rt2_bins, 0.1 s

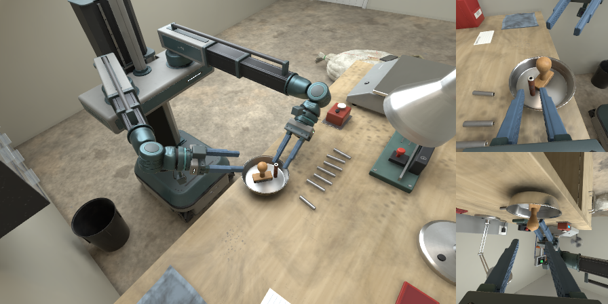R 707 -175 903, 60 73 -33, -77 64 0, 48. L 784 -57 841, -1 -81 -59, -100 0 1, 28. Camera 1037 -507 1459, -50 46 -74, 74 66 -9

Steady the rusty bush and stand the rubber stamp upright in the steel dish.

0 128 128 128 128 128 128 102 127 141 139 116 128 128 167
